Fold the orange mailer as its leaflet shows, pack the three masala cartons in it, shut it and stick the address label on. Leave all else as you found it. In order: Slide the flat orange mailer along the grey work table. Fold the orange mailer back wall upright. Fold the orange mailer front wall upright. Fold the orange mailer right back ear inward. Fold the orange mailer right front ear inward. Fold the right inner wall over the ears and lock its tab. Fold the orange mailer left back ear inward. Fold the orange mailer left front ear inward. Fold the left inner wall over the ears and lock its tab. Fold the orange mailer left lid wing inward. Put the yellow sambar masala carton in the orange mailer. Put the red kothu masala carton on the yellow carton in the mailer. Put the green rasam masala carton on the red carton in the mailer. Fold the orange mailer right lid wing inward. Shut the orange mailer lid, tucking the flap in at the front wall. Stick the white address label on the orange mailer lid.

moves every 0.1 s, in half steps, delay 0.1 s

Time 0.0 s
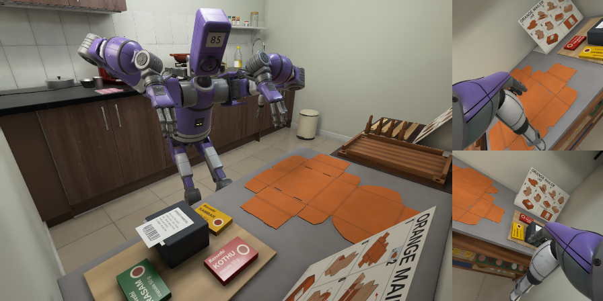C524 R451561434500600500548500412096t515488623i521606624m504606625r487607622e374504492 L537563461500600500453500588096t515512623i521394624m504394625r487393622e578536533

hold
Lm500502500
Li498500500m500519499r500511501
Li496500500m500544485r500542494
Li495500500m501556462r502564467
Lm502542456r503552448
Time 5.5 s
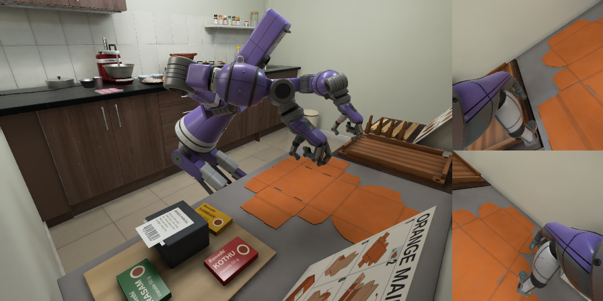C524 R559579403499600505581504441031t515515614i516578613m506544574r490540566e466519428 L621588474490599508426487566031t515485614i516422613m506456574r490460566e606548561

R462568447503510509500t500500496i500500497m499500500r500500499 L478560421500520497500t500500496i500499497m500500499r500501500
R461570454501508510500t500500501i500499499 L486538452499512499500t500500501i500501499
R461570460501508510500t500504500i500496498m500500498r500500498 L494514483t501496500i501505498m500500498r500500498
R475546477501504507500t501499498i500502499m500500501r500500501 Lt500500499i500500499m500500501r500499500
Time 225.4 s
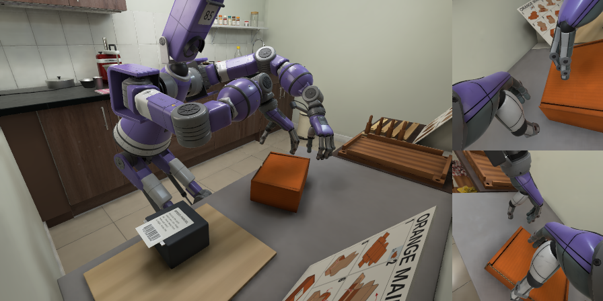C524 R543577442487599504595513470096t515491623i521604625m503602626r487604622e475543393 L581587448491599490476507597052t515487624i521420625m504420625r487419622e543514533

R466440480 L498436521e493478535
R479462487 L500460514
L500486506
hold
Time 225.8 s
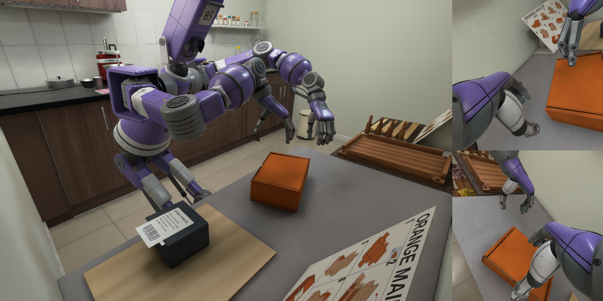C524 R538569440487599504595513470096t515491623i521604625m504604625r487604622e473539391 L581578451491599491476507597052t515487624i521420625m504420625r487419622e542511538

hold
R500500500
hold
R500498500
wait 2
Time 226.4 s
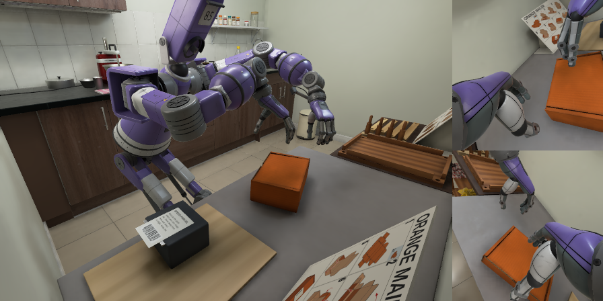C524 R538569440487599504594513470096t515491623i521604625m504604625r487604622e473539391 L581578451491599491476507597052t515487624i521420625m504420625r487419622e542511538

R499500501
hold
hold
Lt500501500i499499500m500501500
Lt500506501i498492501m500510497r500506498
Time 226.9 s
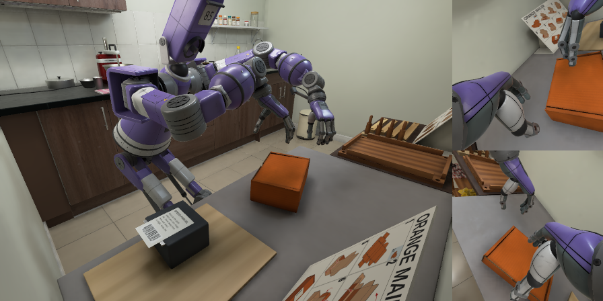C524 R538569440487599504594513470096t515491623i521604625m504604625r487604622e473539391 L581578451491599491476507597052t515487624i521420625m504420625r487419622e542511538

Lt500515501i496486501m501529479r501523488
Lt500521499i495480499m502535460r502539465
Lt500519498i496483498m501523460r502533451
Lm501509474r502516458
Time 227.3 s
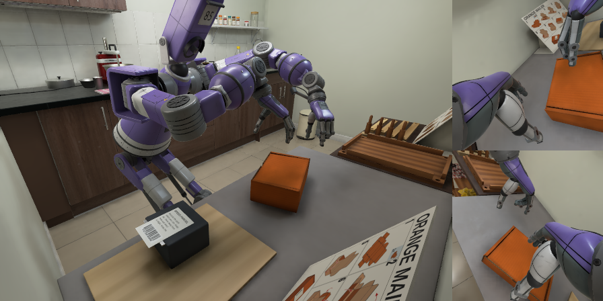C524 R538569440487599504594513470096t515491623i521604625m504604625r487604622e473539391 L581578451491599491476507597065t515507624i516399625m505455589r489458589e542511538

Li499495499m501502487
Lm501501493
hold
R497508514497494500500 L510502496493496499500t501495501i500504501
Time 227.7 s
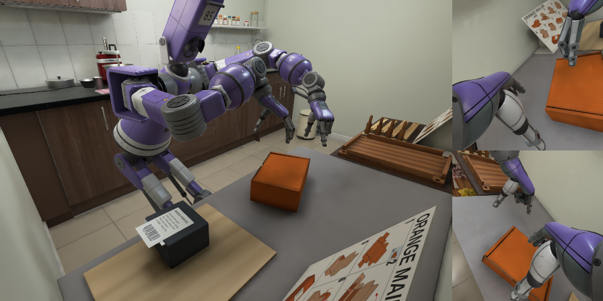C524 R538569440487599504594513470096t515491623i521604625m504604625r487604622e473539391 L581578451491599491476507597071t515512623i515396624m506457575r490460566e542511538

R490522541490484499500 L527506490482486496500t501490501i500509501
R484532564484474498500 L540510489473480493500t500487501i500512501
R480534571483470497500 L545510486469478491500t500487500
R478530566484472496500 L543508483469478491500t500488500i500509499
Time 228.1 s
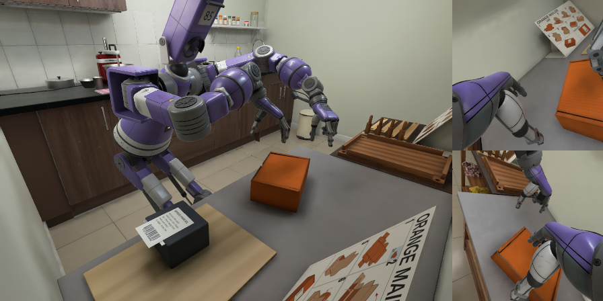C524 R536574449488599494598511482096t515491623i521604625m504604625r487604622e476540393 L587579449497597476467522592054t515501624i515407626m507457575r490460566e543514541

R473528566486470494500 L543508481469476491500t500487500i500510500
R468526568487470493500 L541506479470474490500t500486500i500511500
R468524568489470494500e524502527 L537502478472474488500t500488500i500512500
R467522566490470493500e524500530 L530498473473474490500t500490500i500511500
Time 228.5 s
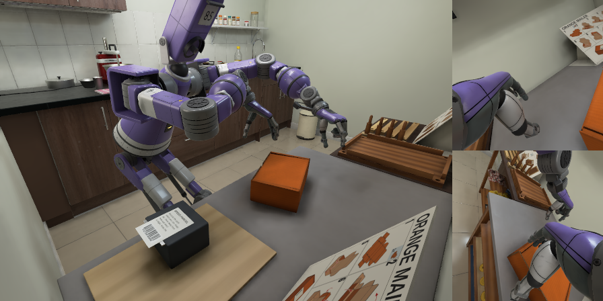C524 R529580464497598480600505506096t515491623i521604625m504604625r487604622e483542401 L598580443511588454452545575029t515483624i515421626m507457575r490460566e545524543

R463520568492468491500e524502530 L526496472475472491500t500499500i500503500
R470514549494476494500 L517492469477470491500t500489498i501512498m500500497r500500498e502506476
R484506524 L512486466480468491500t500499500i500504500m499500500r499500500e502500467
L503484466484466493500t500499500i500503500r499500500e500498466
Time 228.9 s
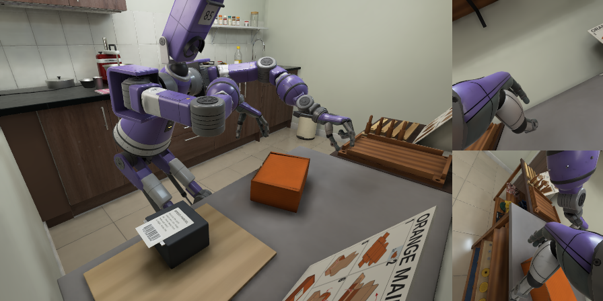C524 R524583475505597476597501523096t515491623i521604625m504604625r487604622e486542405 L602578437525579444442559557017t515476624i516431625m507457573r490460565e546527540

L495484466487464493500t501490498i501511498m500500499r500500499e499498462
L488478467489462494500t500500501i500499500m500500501r501500500e499502459
L482478467492462497500i499497500
L476482470493462499500t499506501i499493501m500500501r500500501
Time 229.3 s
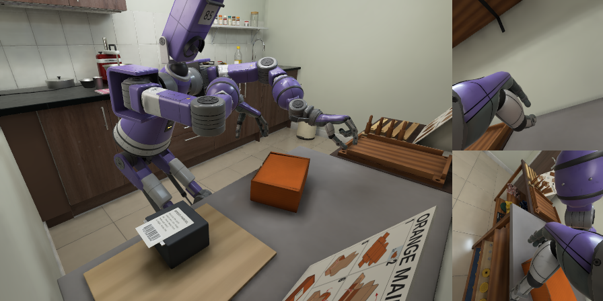C524 R524583475504597476597501522096t515491623i521604625m504604625r487604622e487542406 L601573429545572448431565531014t515474624i516433625m506457574r490460565e545526529

L475476469493462499500
L480484477496470499500
L489492489
hold
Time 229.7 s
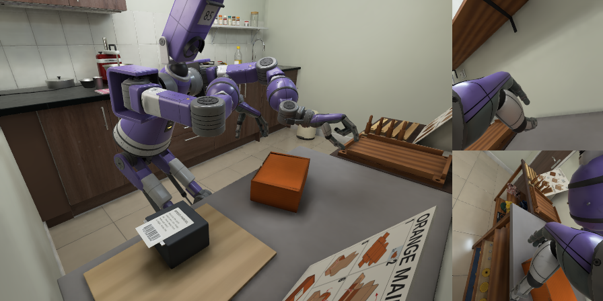C524 R524583474504597476597501522096t515491623i521604625m504604625r487604622e487542406 L597570425556570456427567515018t515476624i515431625m506457574r490460566e544526520

R499500501 L500498500
hold
hold
hold
hold
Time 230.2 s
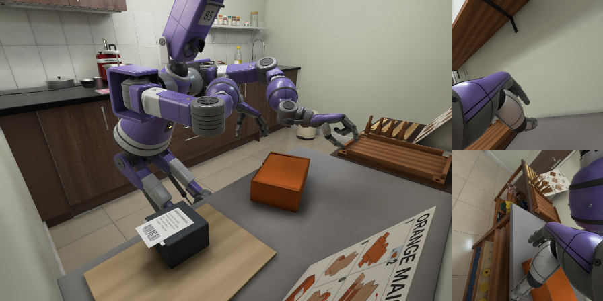C524 R523583475504597476597501522096t515491623i521604625m504604625r487604622e487542406 L597570425556570456427567515018t515476624i515431625m506457574r490460566e544525520

L499498499
hold
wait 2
B499500498
B497500491
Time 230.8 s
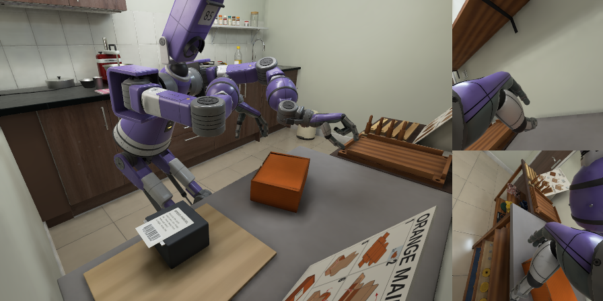C524 R523583475504597476597501522096t515491623i521604625m504604625r487604622e486542406 L597570425556570455427567515018t515476624i515431625m506457574r490460566e544525519

R500500500 L500500500 B494499482
B491498472
B488498464
B485498455
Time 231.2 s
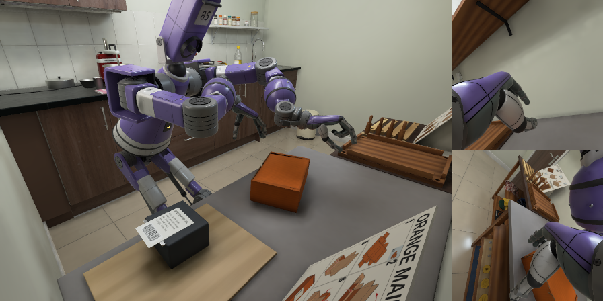C524 R519583469503597476599501516096t515491623i521604625m504604625r487604622e475542402 L589570415553570452428567519018t515476624i515431625m506457574r490460566e541525511

B483497448
B480497439
B478497434
B476497429
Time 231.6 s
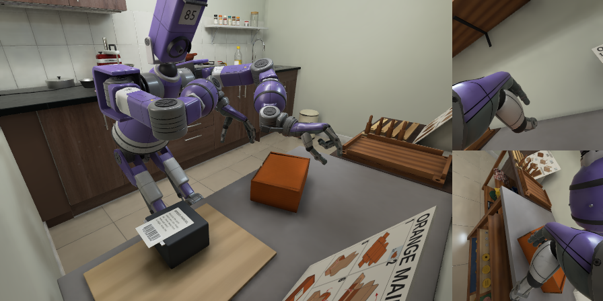C524 R507583459499597476600501502096t515491623i521604625m504604625r487604622e457542399 L569570395545570445432567529018t515476624i515431625m506457574r490460566e535525499

B475497425
B473497420
B473497420
B473496418
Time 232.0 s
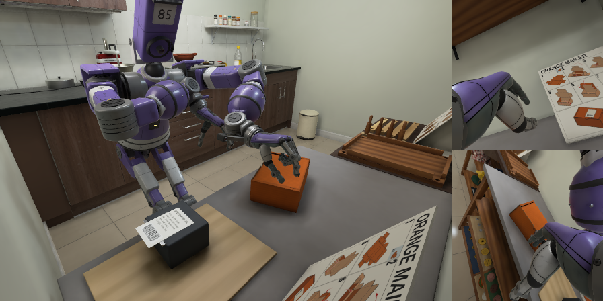C524 R481583446493597477597501477096t515491623i521604625m504604625r487604622e413542401 L526570368530570436441567545018t515476624i515431625m506457574r490460566e517525475

B473496418
B473497419
B474497422
B475497427
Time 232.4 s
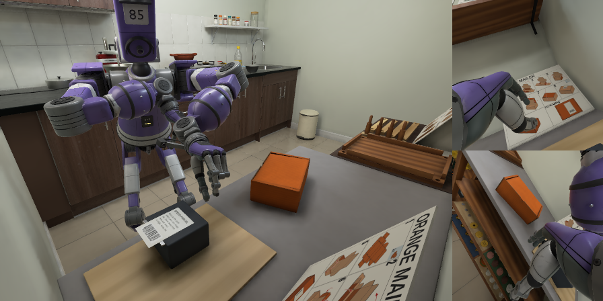C524 R454583439488597479589501454096t515491623i521604625m504604625r487604622e377542412 L478570353513570430454567559018t515476624i515431625m506457574r490460566e496525458

B477497432
B479497435
B481497443
B483497449
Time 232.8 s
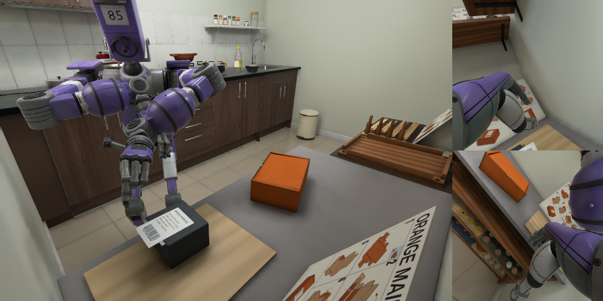C524 R432583438484597482578501437096t515491623i521604625m504604625r487604622e352542427 L438569349499570429467567566018t515476624i515431625m506457574r490460566e477525449

B486498459
B489499468
B493499477
B496499486
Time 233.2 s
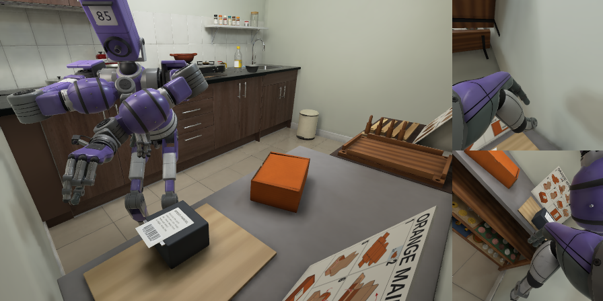C524 R419583440482597484570501428096t515491623i521604625m504604625r487604622e340542436 L414569351491570429475567570018t515476624i515431625m506457574r490460566e467525446

B498499494
hold
hold
hold
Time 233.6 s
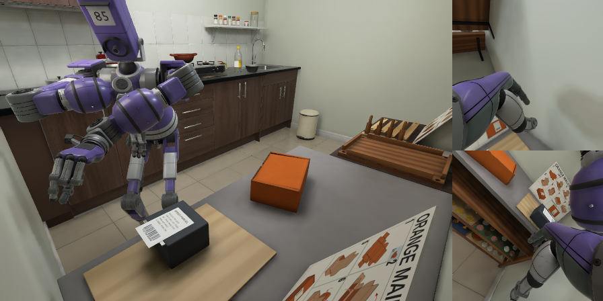C524 R417583440482597484568501427096t515491623i521604625m504604625r487604622e339542437 L411570351490570430476567570018t515476624i515431625m506457574r490460566e466525445

hold
hold
R499502499
R492512494506506500500
R482530487513514502500
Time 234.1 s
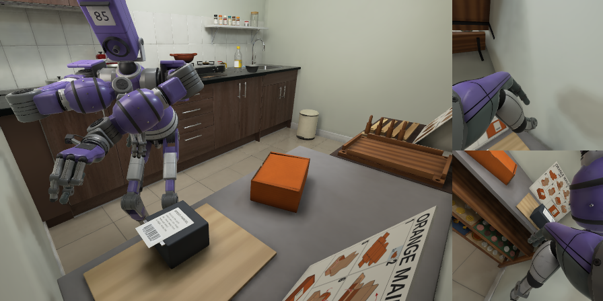C524 R416584440481597486567502426096t515491623i521604625m504604625r487604622e338543438 L411570351489570430476567570018t515476624i515431625m506457574r490460566e466525445

R470552481523520503500e476548510
R455574477531528506500e462566515
R438594480538534507500e455576525
R421616488544540510500e445584535
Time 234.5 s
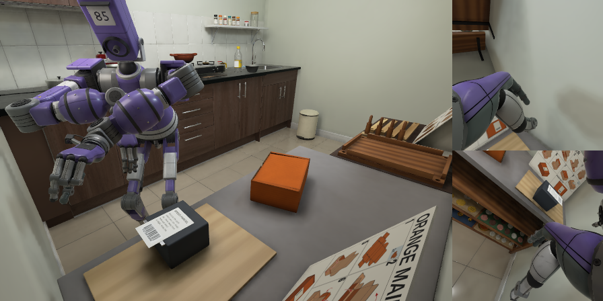C524 R408596437477597507554518418096t515491623i521604625m504604625r487604622e333552439 L411570351489570430476567570018t515476624i515431625m506457574r490460566e466525446

R405636501548546514500e437590548
R392646522551548517500e437588559
R378652544554548520500e434582570
R371648566552546524500e434574579
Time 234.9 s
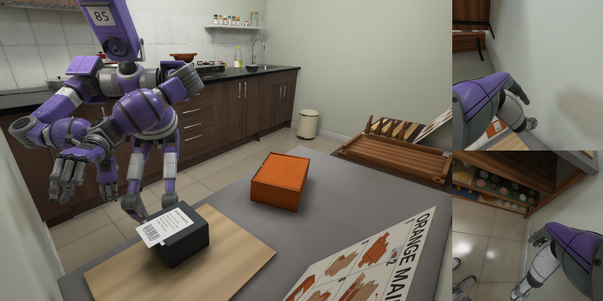C524 R383630443478580555516559421096t515491623i521604625m504604625r487604622e316575453 L411570351489570430476567570018t515476624i515431625m506457574r490460566e466525446

R368638585551544526500e439562583
R369620598548540526500e443548582
R372604609545536526500e447536580
R388578602538530524500e456524569
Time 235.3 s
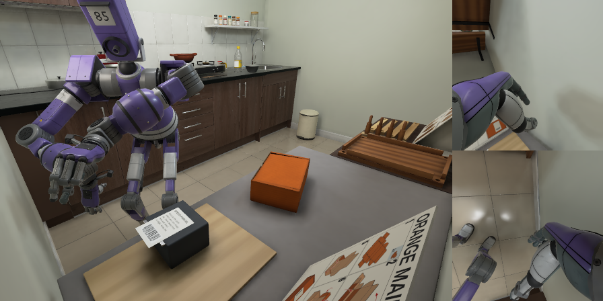C524 R356655465487550586481583448096t515491623i521604625m504604625r487604622e304586471 L411570351489570430476567570018t515476624i515431625m506457574r490460566e466525446

R405556591531524523500e464516558
R429538573523516517500e474508545
R452524551514510511500e483504531
R476510524507506507500
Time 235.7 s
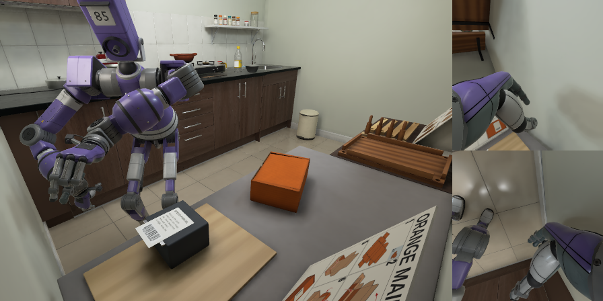C524 R340663480494533594465588467096t515491623i521604625m504604625r487604622e298588480 L411569351489570430476567570018t515476624i515431625m506457574r490460566e466525446

R493502507
hold
hold
hold
L510486513507488499500
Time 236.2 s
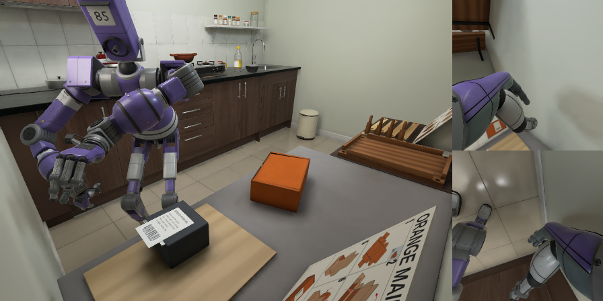C524 R338664482495531595462587469096t515491623i521604625m504604625r487604622e297588482 L411570351490570430476567570018t515476624i515431625m506457574r490460566e466525445

L520472526514476494500
L520468531516470493500
L514476528516470493500
L508486526514470494500e466474497
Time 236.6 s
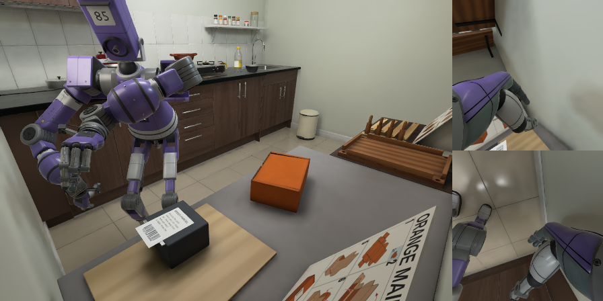C524 R338664482495531595462587469096t515491623i521604625m504604625r487604622e297588482 L415565357503576435466562571018t515476624i515431625m506457574r490460566e465520446

L505494523509466494500
L503504520504466493500
L503516517501466493500
L507528516496466493500
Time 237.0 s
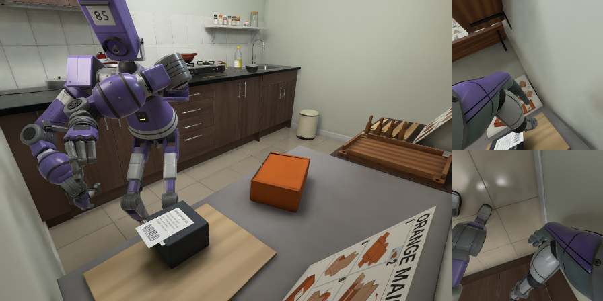C524 R338664482495531595462587469096t515491623i521604625m504604625r487604622e298588482 L417564362521579443452559565018t515476624i515431625m506457574r490460566e457518445

L513540516492468491500
L524548516489470489500e460534491
L535552516486470489500
L547558519485472487500
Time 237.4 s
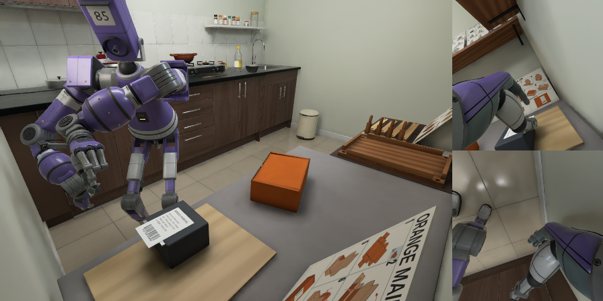C524 R338664482495531595462587469096t515491623i521604625m504604625r487604622e297588482 L422574366541572445442568545018t515476624i515431625m506457574r490460566e446527442

L552556519486476486500
L535536513490486490500
L514514506496494496500
L501500501
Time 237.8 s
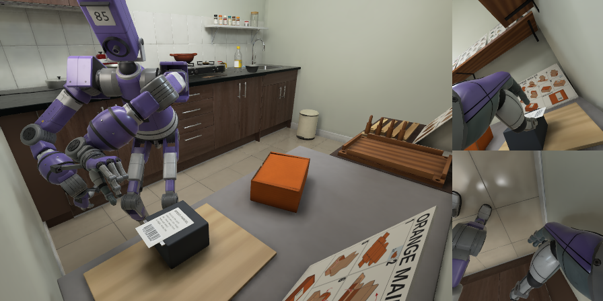C524 R339664482495531595462587469096t515491623i521604625m504604625r487604622e297588482 L430582368552565445443575534018t515476624i515431625m506457574r490460566e445534441

hold
L503502497
L521520482506500500500
L541538465511500497500e518534502
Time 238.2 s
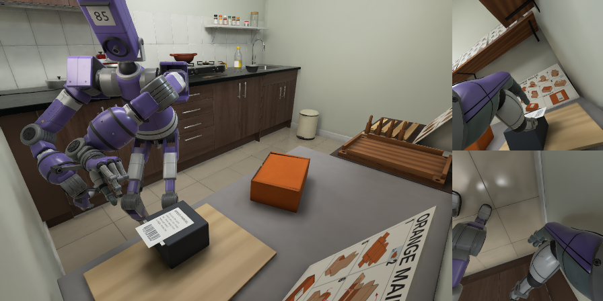C524 R338664482495531595462587469096t515491623i521604625m504604625r487604622e297588482 L431582368553565445443575534018t515476624i515431625m506457574r490460566e445534441

L553544457513500496500e523546503
L557540455513500496500e521544504
L551528461510502496500e518534504
L543516466509502497500e516526504
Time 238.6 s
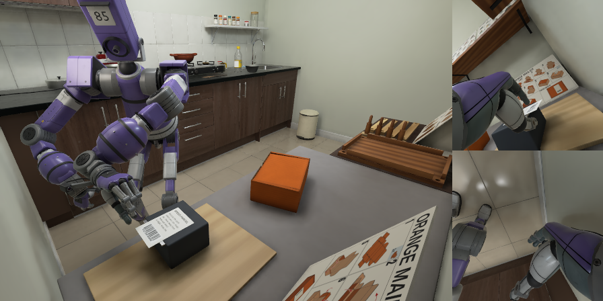C524 R338664482495531595462587469096t515491623i521604625m504604625r487604622e297588482 L442591359555569452444573541018t515476624i515430625m506457574r490460566e448543442

L533508473506502497500
L521506482504502499500
L510502490
hold
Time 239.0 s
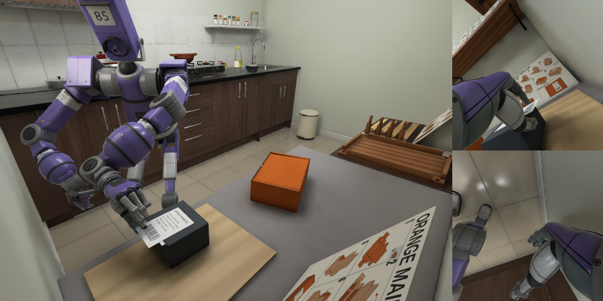C524 R338664482495531595462587469096t515491623i521604625m504604625r487604622e297588482 L448593354555570455446572544018t515476624i515431625m506457574r490460566e450547442

L500500500500500500500
Lt500497500i499502500
Lt500495500i499504500
Lt500495500i500504500
Lt500495500i500505500
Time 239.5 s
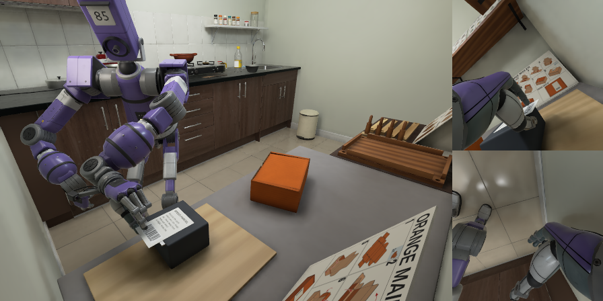C524 R338664482495531595462587469096t515491623i521604625m504604625r487604622e297588482 L448593354555570455446572544012t515472624i515433625m506457574r490460566e450547442

Lt500496500i500505500
Lt500496500i500505500
Lt500496500i501505500
Lt500496500i501505500
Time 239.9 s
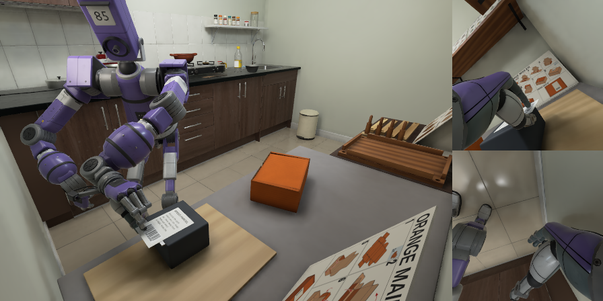C524 R338664482495531595462587469096t515491623i521604625m504604625r487604622e297588482 L448593354555570455446572544005t515468624i515439625m506457574r490460566e450547442

Lt500496500i501505500
Lt500496500i500505500
Lt500496500i500505500
Lt500496500i500503500
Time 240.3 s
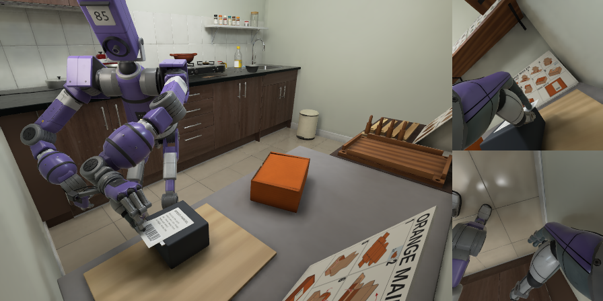C524 R338664482495531595462587469096t515491623i521604625m504604625r487604622e297588482 L448593354555570455446572544000t515464624i516444626m506457574r490460566e450547442

Lt500499500
Lt500495498i501508497m500500499r500500499
Lt501489495i503514494m500500497r500500497
Lt502484494i504518492
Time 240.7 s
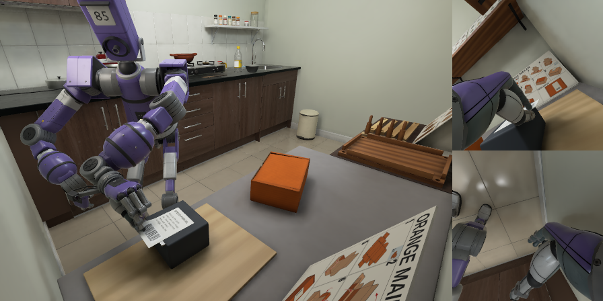C524 R338664482495531595462587469096t515491623i521604625m504604625r487604622e297588482 L449593354555570454446572544000t515460623i516445626m506457573r490460565e450547442

Lt501487495m500500497r500500497
Lt501489496i501517492m500500497r500500497
Li496516493m500500497
Li494516493m500500497r500500497
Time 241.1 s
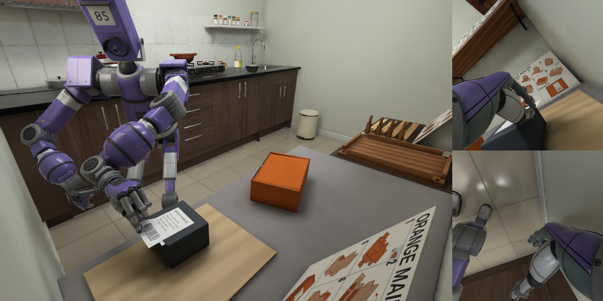C524 R339664482495531595462587469096t515491623i521604625m504604625r487604622e297588482 L449592354556569454446572544000t517458623i524447625m506457569r490460561e450546442

Lt501489496m500500497r500499497
L499502501t504489496i500516493m500500497
L499492501i503515494m500500497r500499497
L496476504
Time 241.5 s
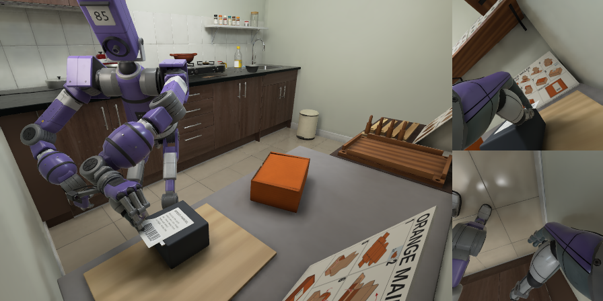C524 R338664482495531595462587469096t515491623i521604625m504604625r487604622e297588482 L449592354556570454446572544000t516458623i519447625m506457565r490459558e450546442

L486450508i501516493m500499498r500499498
L479428515
L482422515
L484430513e506448500
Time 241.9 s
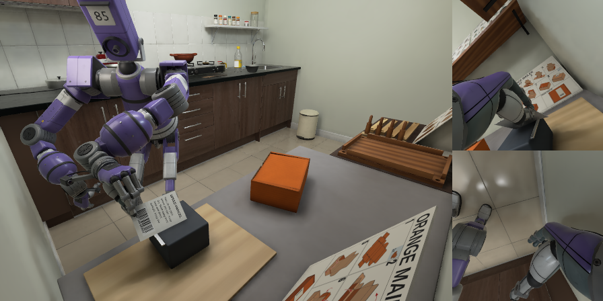C524 R338664482495531595462587469096t515491623i521604625m504604625r487604622e297588482 L445579356555570454446572544000t516458623i521449625m506456563r490458556e454538442

L486432511501500499500e504452501
R500500500 L484434513e504462501
L491460508e501476501
Lt504489495m500499499r500499500
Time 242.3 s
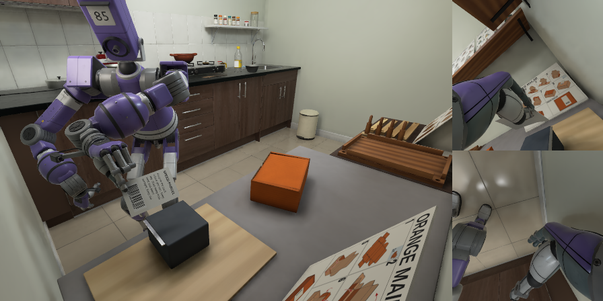C524 R338664482495531595462587469096t515491623i521604625m504604625r487604622e297588482 L442566359555570455446572545000t516458623i521449625m506456563r490458556e455530442

L499498499
hold
R504498499500500497500t500507501i500495501m500497500r500498500 L500500500
R533482493502500484500t500512501i500489501m500492500r500492500
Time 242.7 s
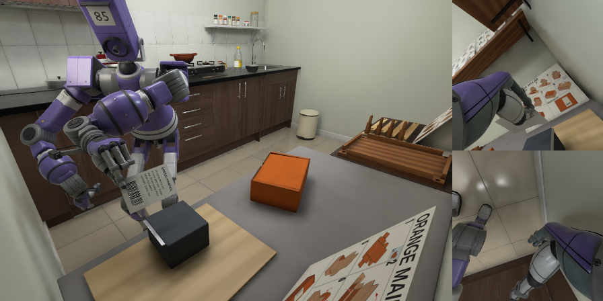C524 R339664482495531595463588469096t515492624i521603625m504603625r487603622e297588482 L442566359556570455447572545000t517458623i521449625m506455562r490457556e454529442

R562466486504500470500t500515501i500487501m500488500r500489500
R574454484506500463500t500513500i500489500m500488500r500489500
R574450484505502462500t500512500i500490500m500488500r500489500 Lt505488496
R569448485503502463500t500513500i500491500m500488500r500489500
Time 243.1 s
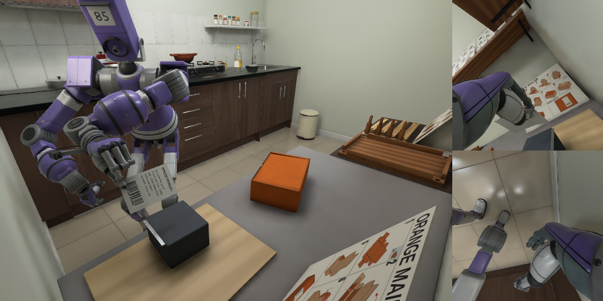C524 R353655479503529596485595472064t515509624i521587626m504589625r488590622e299588480 L442566359556570455447572545000t517458623i521449625m506455562r490457556e454529442

R567444485503500463500t500514500i500490500m500488500r500489500
R562442483503498463500t500511500i500490500m500488500r500488500
R560438483505498462500t500509500i500489500m500488500r500488500
R555434488503498460500t500508500i500487500m500488500r500488500
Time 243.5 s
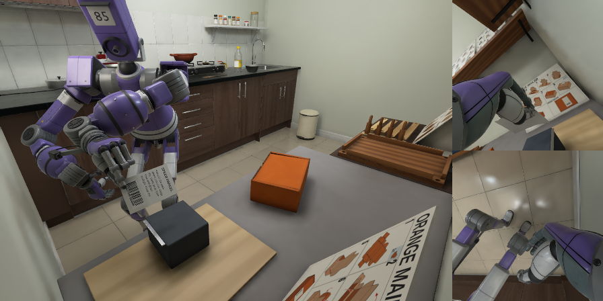C524 R368642476509525596512596474036t515523625i521575626m504574625r488575622e300589478 L442566359556570455447572545000t517458623i521449625m506455562r490457556e454529442

R550434488500498463500t500501499i500496499m500499499r500493500e501494490
R547432490500496463500t501508498i500494498m500498499r500494500e503494489 Lt506488495
R543430489500496463500t500502500i500497500m500497500
R540426492500496463500t500503500i500496500m500497500
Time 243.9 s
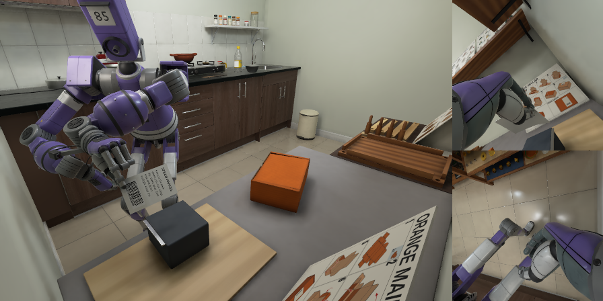C524 R378627473512522597539589475022t516530623i521566625m504568625r488566622e301588477 L442566359556570455447572545000t518458623i521449625m506455562r490457556e454529442

R537426492499494462500t500507498i500494499m500497499
R533426493499494462500t500498500i501500500m500501500
R527426496499494465500t500503499i500498499m500499500
R523424497497494463500t500496502i500502501m500500501
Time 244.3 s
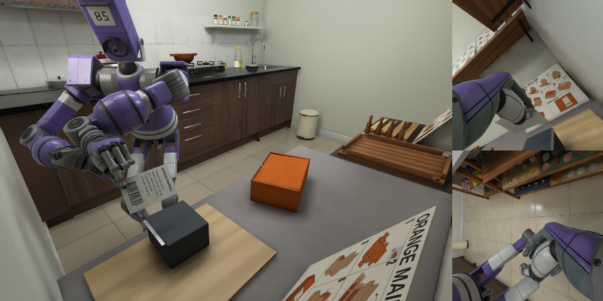C524 R385610472514520597563574476019t515531623i521564625m504567625r488566622e302588475 L442566359556570455447572545000t518458623i521449625m506455562r490457556e454529442

R518424499497494463500t500500501i500499500m500501500
R514422500497494463500t500506499i500497500m500499500
R511424503496492465500t500499500i500501500
R506424506495492463500
